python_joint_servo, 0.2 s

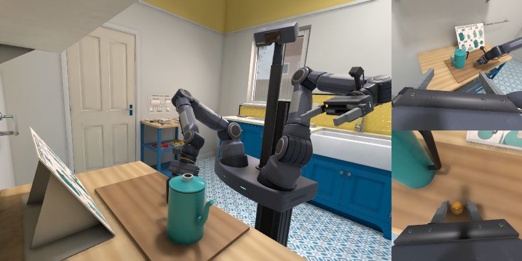R joints 2 55 40 105 82 -41 67, 514 46 40, 47 28 -84, 52 -85 0, 47. L joints 51 -42 -24 118 43 87 79, 206 354 359, 86 -29 -43, -34 -94 -5, 110. Torso joints 504. Base. Camera 803 647 409, -51 -84 -18, -86 51 5
right.servo_j([0.043, 0.965, 0.706, 1.839, 1.433, -0.709, 1.171])
right.gripper.move(0.047)
left.servo_j([0.893, -0.725, -0.412, 2.067, 0.755, 1.515, 1.371])
left.gripper.move(0.110)
torso.move(0.504)
base.move(0.000, 0.000, 0.000)

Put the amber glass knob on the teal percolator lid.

right.servo_j([0.043, 0.978, 0.695, 1.843, 1.405, -0.703, 1.193])
